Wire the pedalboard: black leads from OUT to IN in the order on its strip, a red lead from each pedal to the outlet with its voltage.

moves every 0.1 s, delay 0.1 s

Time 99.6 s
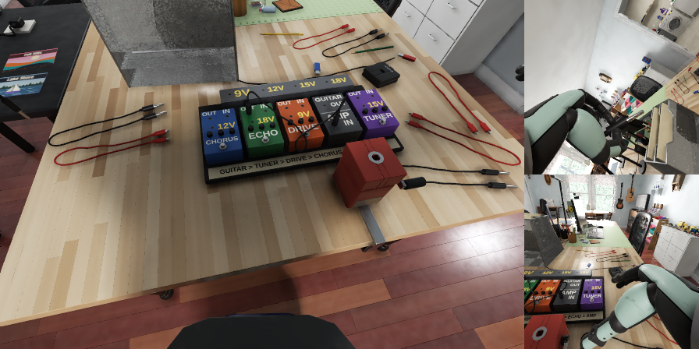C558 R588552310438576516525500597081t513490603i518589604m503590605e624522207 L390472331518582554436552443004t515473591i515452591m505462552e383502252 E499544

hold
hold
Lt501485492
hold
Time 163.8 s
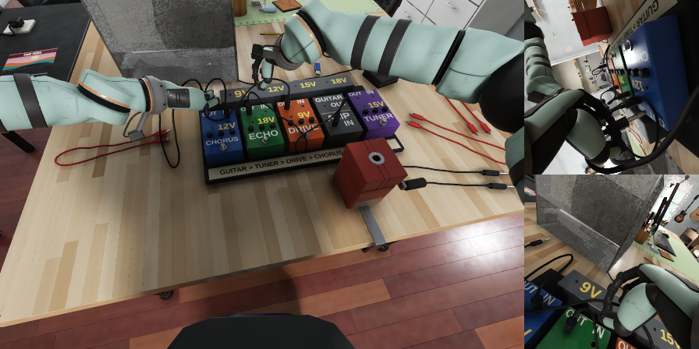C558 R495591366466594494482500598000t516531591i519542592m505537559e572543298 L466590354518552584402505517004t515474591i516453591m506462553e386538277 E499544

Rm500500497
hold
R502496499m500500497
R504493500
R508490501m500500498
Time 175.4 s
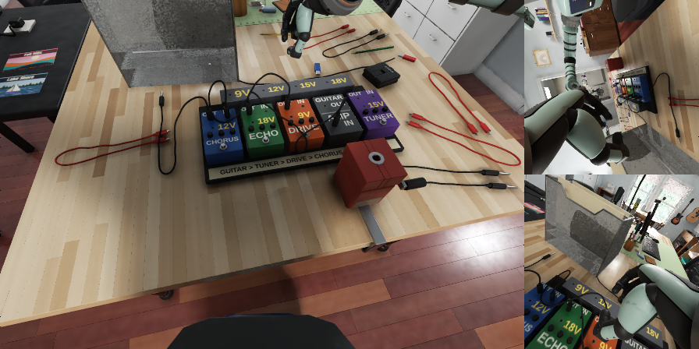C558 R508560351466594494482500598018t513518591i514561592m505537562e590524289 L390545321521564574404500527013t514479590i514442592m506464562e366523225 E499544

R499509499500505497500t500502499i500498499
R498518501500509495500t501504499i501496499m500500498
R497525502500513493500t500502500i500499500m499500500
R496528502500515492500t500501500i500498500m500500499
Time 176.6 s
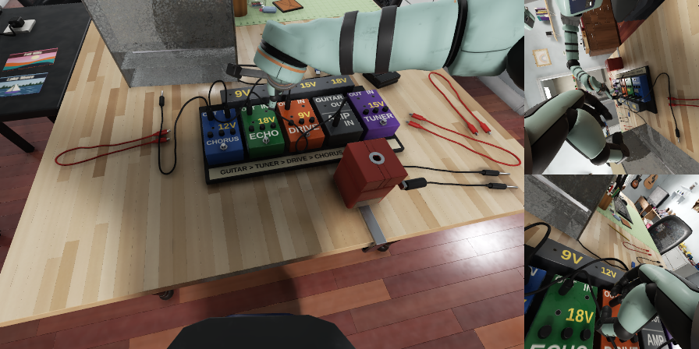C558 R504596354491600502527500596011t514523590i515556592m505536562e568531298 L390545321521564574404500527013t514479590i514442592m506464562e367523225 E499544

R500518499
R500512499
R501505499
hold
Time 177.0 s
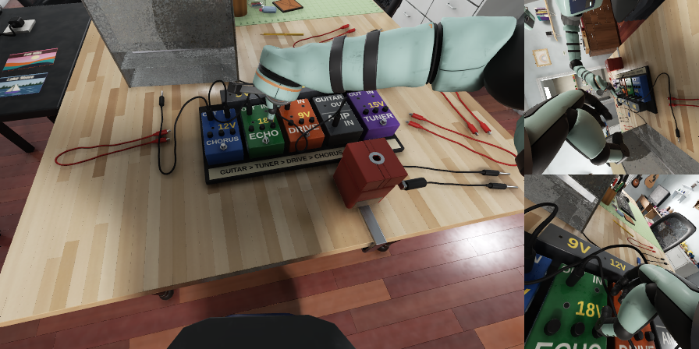C558 R504602354491600502527500596011t514523590i515556591m505536562e567535299 L390545321521564574404500527013t514479590i514442592m506464562e366523225 E499544

R501499499
Rt501502500i500497500
Rt501505500i501495500
hold
Ri500495500
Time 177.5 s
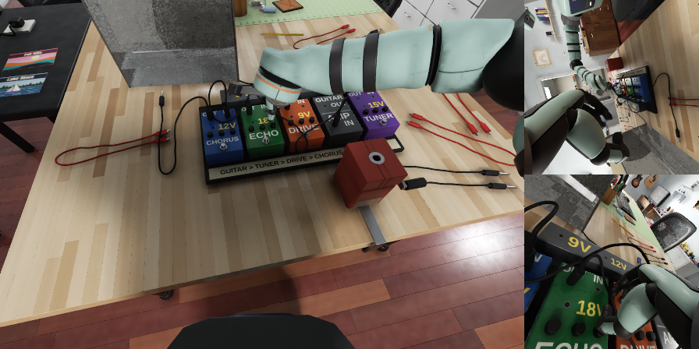C558 R504602354491600502527500596006t515526590i515553592m505536562e567535299 L390545321521564574404500527013t514479590i514442592m506464562e366523225 E499544

Ri500495500
Rt500501500i500495500
Rt500502500i501495500
Rt500503500i501495500
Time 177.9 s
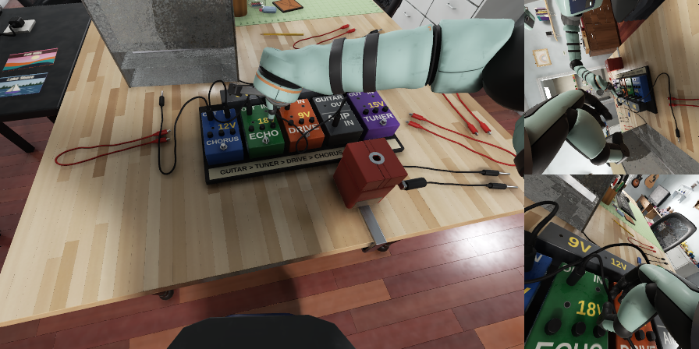C558 R504602354491600502527500596001t515528590i515547592m505536562e567535299 L390545321521564574404500527013t514479590i514442592m506464562e366523225 E499544

Rt500503500i501495499
Rt500504500i501495499
Rt500504500i500495499
Rt500505500
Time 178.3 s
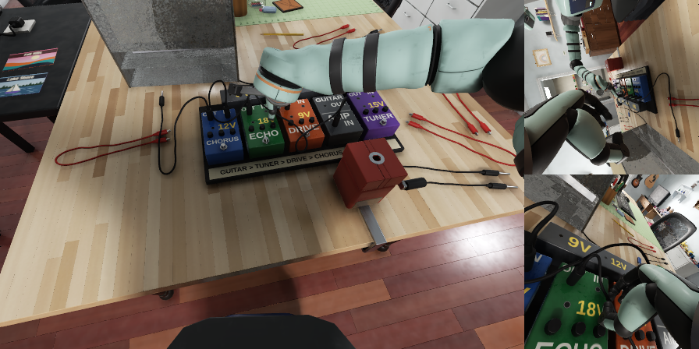C558 R504602354491600502527500596000t514530591i516544592m505536562e567535299 L390545321521564574404500527013t514479590i514442592m506464562e366523225 E499544

Rt501503498i500497498
Rt501506497i501494496m500500498
Rt502508495i502492494m500500497
hold
Rt501508496m500500497
Ri501493496
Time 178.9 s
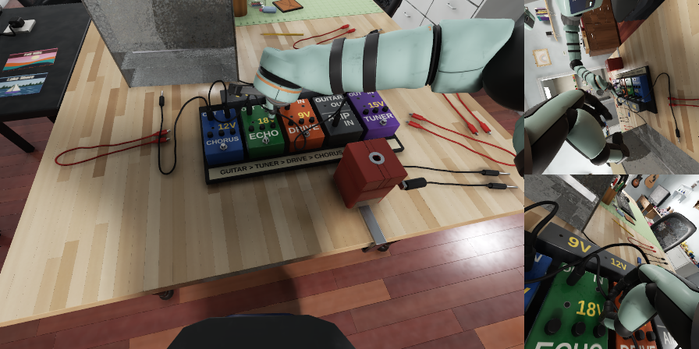C558 R504602354491600502527500596000t515531590i516543591m505536560e567535299 L390545321521564574404500527013t514479590i514442592m506464562e366523225 E499544

Rm500500497
hold
Rm500500497
hold
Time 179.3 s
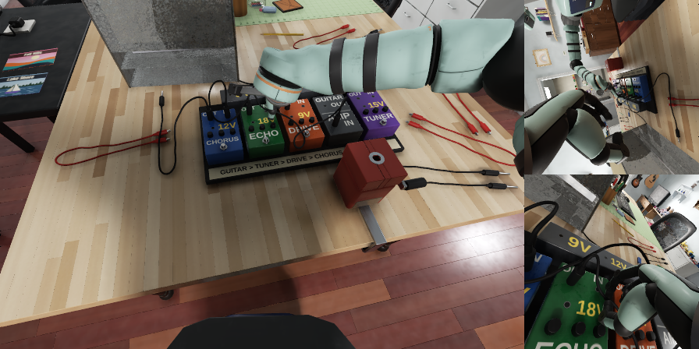C558 R504602354491600502527500596000t515531590i520542591m505536556e567535299 L390545321521564574404500527013t514479590i514442592m506464562e366523225 E499544

Rm500500498
R500498497i497495497m500501498
R500497494
R499495490i498494496
R498494488m500501499
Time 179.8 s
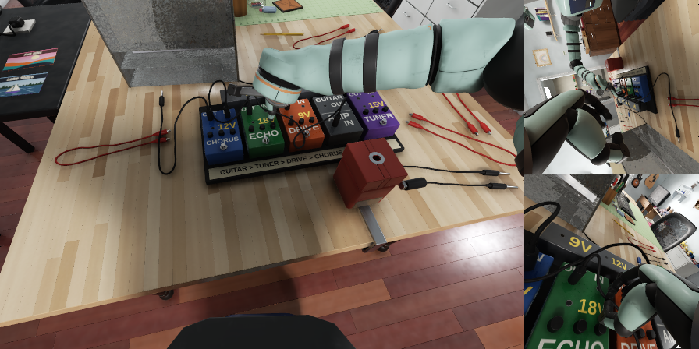C558 R504602353491600502527500596000t515531591i517543592m505537554e567534299 L390545321521564574404500527013t514479590i514442592m506464562e366523225 E499544

R497495486
R496496485
R496498486
R497499487
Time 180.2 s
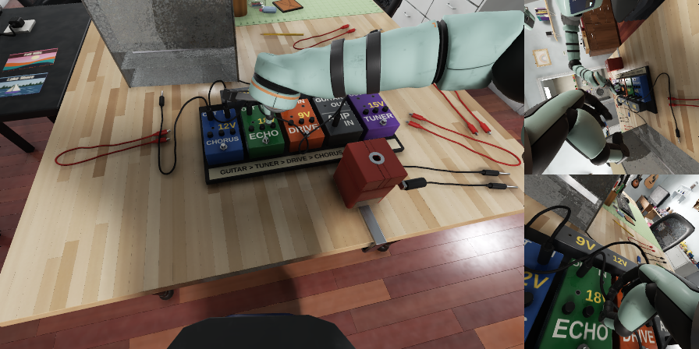C558 R502600347491600503527500596000t515531591i517543592m505538553e567532298 L390545321521564574404500527013t514479590i514442592m506464562e366523225 E499544

R499499490
R500499494
hold
hold
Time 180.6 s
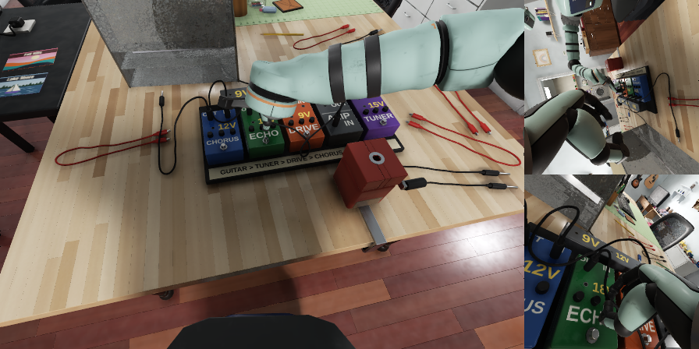C558 R501601344491600503527500596000t515531591i517543592m505538553e566531298 L390545321521564574404500527013t514479590i514442592m506464562e366523225 E499544

R500499496
R498500493
R498500492
R499499492t501507497
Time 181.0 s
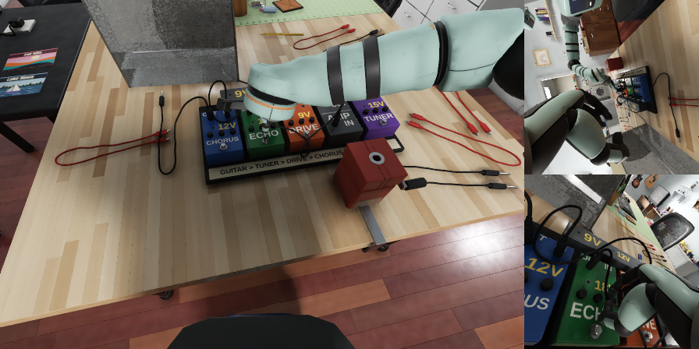C558 R500601342491600502527500596000t515531591i517543592m505538553e566531298 L390545321521564574404500527013t514479590i514442592m506464562e366523225 E499544

R500499494t500503498i499498498m500499502
Rt500495500i499507500m500500505
R501499499t500490500i498514500m500499508
Rt500489501i498514500m500500505
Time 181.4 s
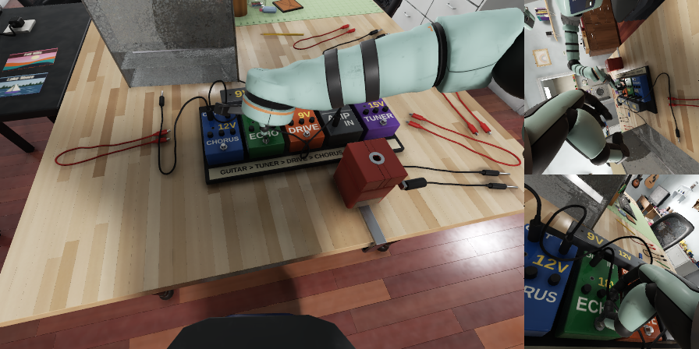C558 R500601340491600502527500596000t514531590i516545591m505538555e566531298 L390545321521564574404500527013t514479590i514442592m506464562e366523225 E499544

Rt500493501i498509500m500500504
Rt500497500i499503500m500499503
hold
R501498499
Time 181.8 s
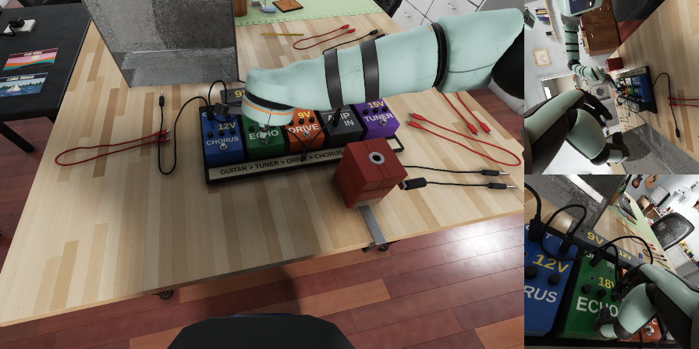C558 R500601340491600502527500596014t514521591i514558592m505537562e566531298 L390545321521564574404500527013t514479590i514442592m506464562e366523225 E499544

R501495499
R501490499
R502481499
R504472498
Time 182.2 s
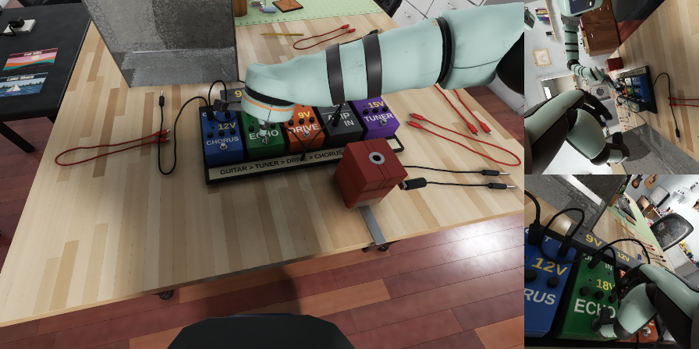C558 R500599340491600502527500596014t514521591i514558592m505536562e566530298 L390545321521564574404500527013t514479590i514442592m506464562e366523225 E499544

R507463498e508482494
R509456498e510479492
R510452497e511476490
R511450497e510477489
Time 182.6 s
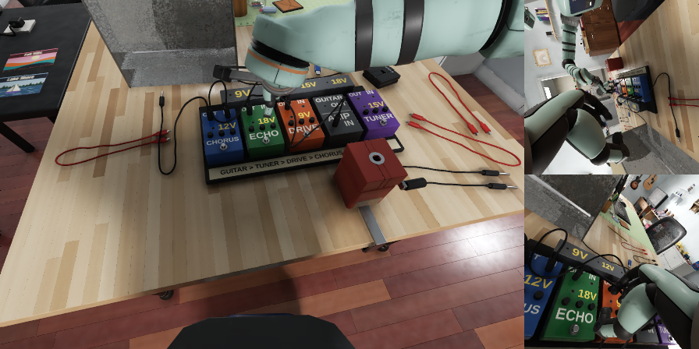C558 R502582340490600502527500596014t514521591i514559592m505536562e570521295 L390545321521564574404500527013t514479590i514442592m506464562e366523225 E499544

R511451497
R511454496
R509463496i500497498
R507473497i500496497
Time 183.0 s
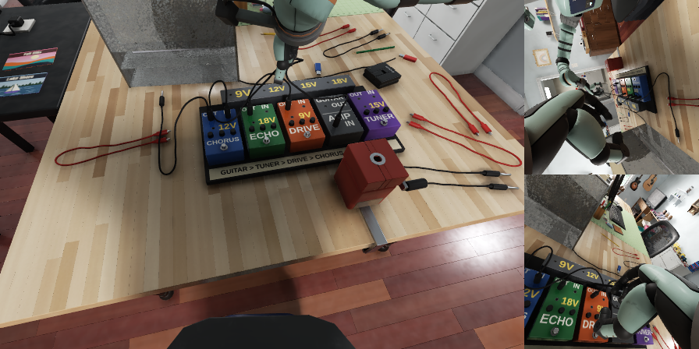C558 R507562339490600502526501596014t514520591i514558592m505536562e576510288 L390545321521564574404500527013t514479590i514442592m506464562e367523225 E499544

R504488499501501500500i500499499
Rt500501500
Ri500501501
hold
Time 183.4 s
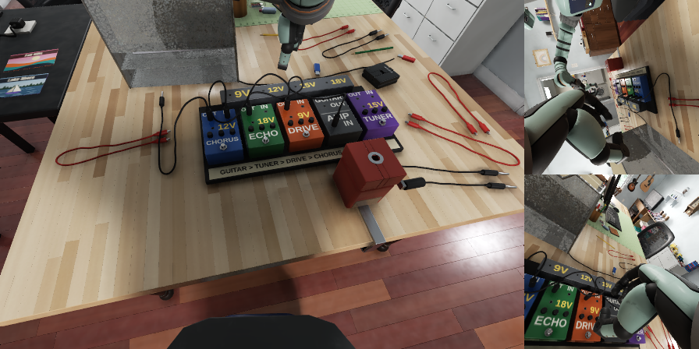C557 R507559340491600503527500596013t514521591i514557591m505536562e575508288 L390545321521564574404500527013t514479590i514442592m506464562e366523226 E499544

B500501501
B502508509
B505520522
B508534537
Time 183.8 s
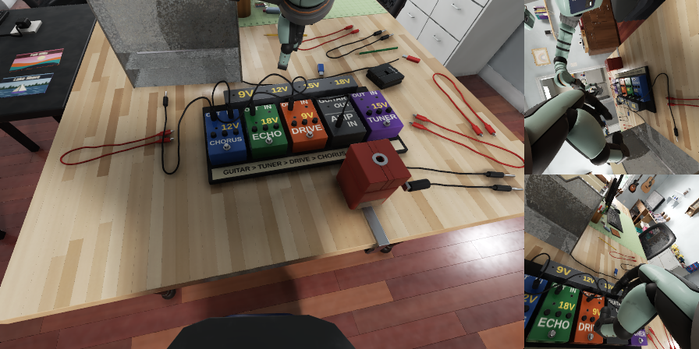C557 R507559340490599503527500596013t514521591i514558592m505536562e575508288 L389544321521564574404499527013t514479590i514442592m506464562e365523227 E499544

B510546549
B511554557
B512556560
B511555559
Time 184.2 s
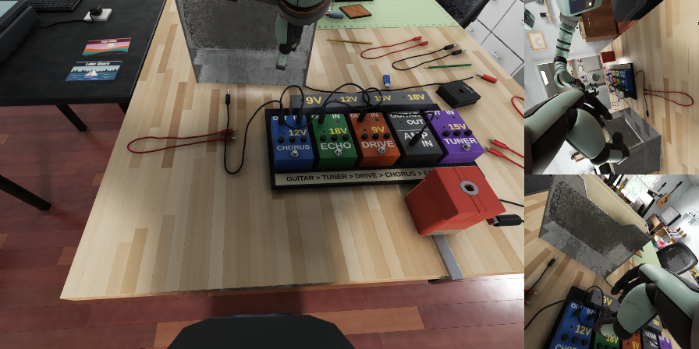C558 R507559339491600502527500596013t514521591i514558592m505536562e580508285 L389546321521564574404500527013t514479590i514442592m506464562e370523227 E499544

B510549553
B508539543
B506526529
B503513514
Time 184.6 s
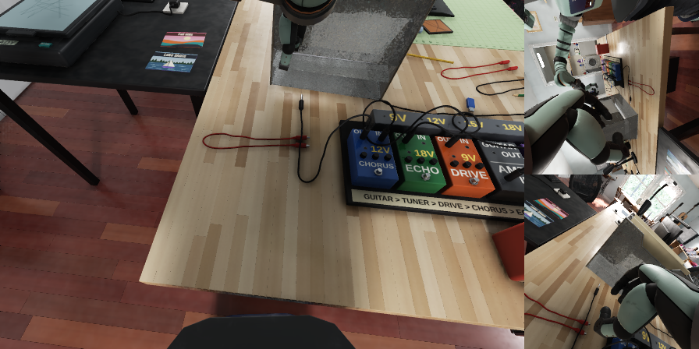C558 R508559339491600503527500596013t514521591i514558592m505536562e578508288 L391546321521564574404501528013t514479590i514442592m506464562e369523225 E499544

hold
hold
hold
hold
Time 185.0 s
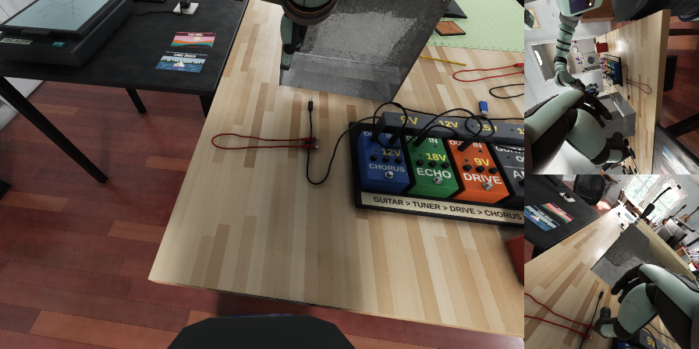C557 R507559339490599503527500596013t514521591i514558592m505536562e575508288 L390545321521564574404500528013t514479590i514442592m506464562e365523225 E499544

hold
hold
hold
hold
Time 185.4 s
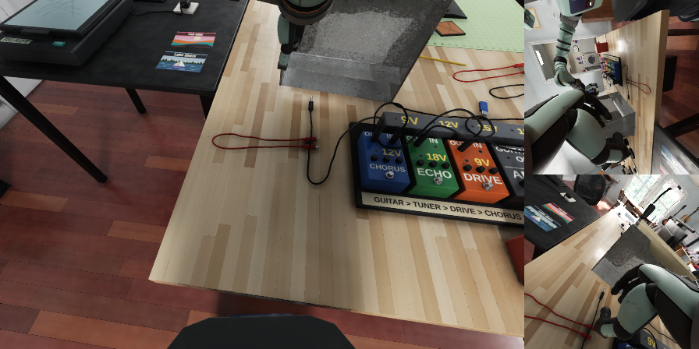C557 R507559339491600503527500596013t514521591i514558592m505536562e576508288 L390545321521564574404500527013t514479590i514442592m506464562e367523225 E499544

R503499499499502501500
R502499501498506502500
R503499503496510504500
R506499504495514506500 L500499499
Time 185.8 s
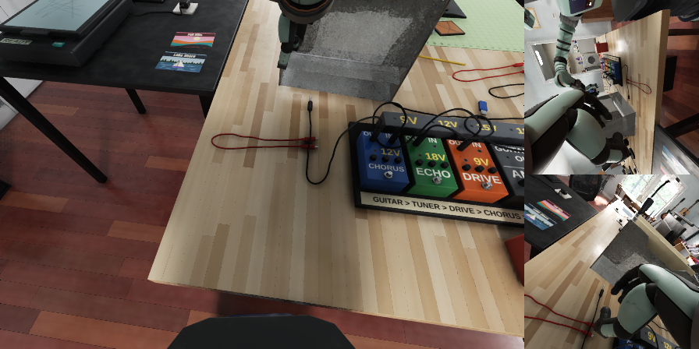C557 R508559340489599501533503594013t514521591i514558592m505536562e575509288 L390545321521564574404500527013t514479590i514442592m506464562e366523225 E499544

R509500505494519507500
R510500507493522507500
R510501507493524506500
R510503507493524505500
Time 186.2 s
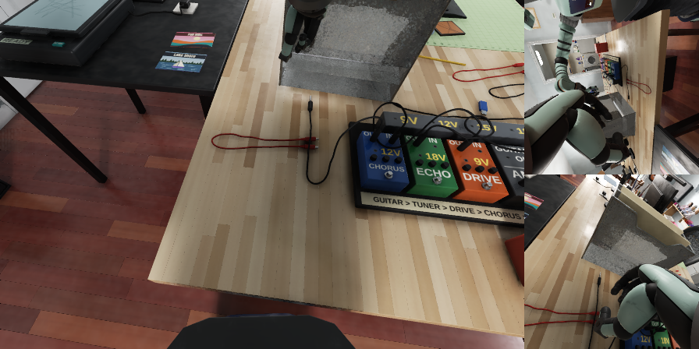C557 R511560343477597496562518576013t514521591i514558592m505536562e572510290 L390545321521564574404500527013t514479590i514442592m506464562e366523225 E499544

R510505507494524504500
R510506508495523503500
R511507508496523502500
R512510508497524500500
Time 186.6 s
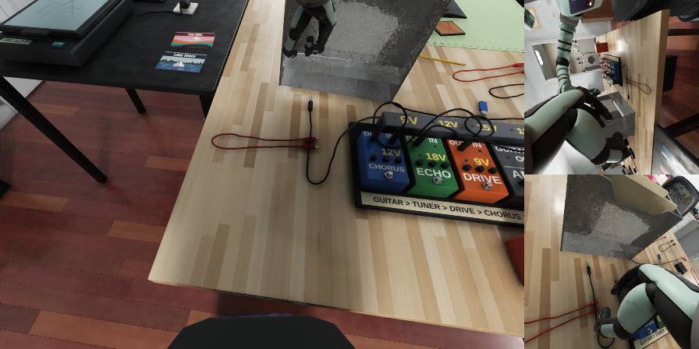C557 R515562347471596497582527551013t514521591i514558592m505536562e570512291 L390545321521564574404500527013t514479590i514442592m506464562e366523225 E499544

R512514509498524498500
R512517510501523496500
R513520511504522494500
R513523511507521493500
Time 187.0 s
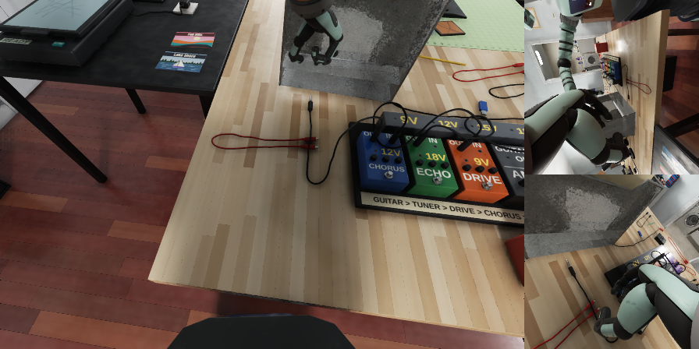C557 R520571353476597508596522515013t514521591i514558592m505536562e562516294 L390545321521564574404500527013t514479590i514442592m506464562e366523225 E499544

R513527510511519492500
R512530509514516491500
R512531509517513490500
R511532508520510490500e492526508
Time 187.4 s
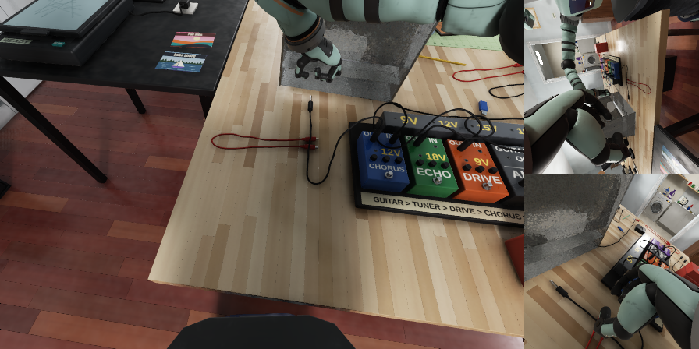C557 R526584358494595531599509492013t514521591i514558592m505536562e558524297 L390545321521564574404500527013t514479590i514442592m506464562e366523225 E499544

R509533506519507492500
R508533505516505493500
R506529503512503495500e488518503
R504523501508502497500e490514502
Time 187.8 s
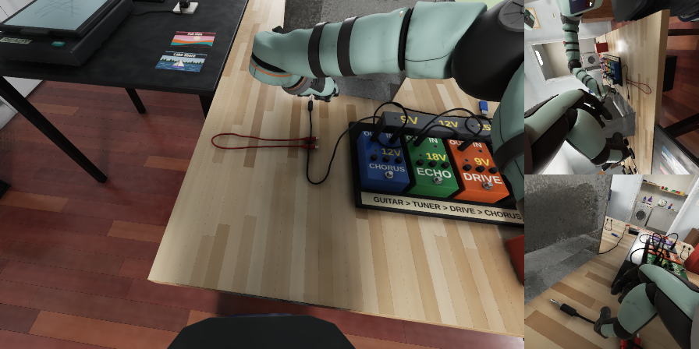C558 R529597362507585551599501486013t514521591i514558592m505536562e556532299 L390545321521564574404500527013t514479590i514442592m506464562e366523225 E499544

R502515499
R501509499
R501503500
hold
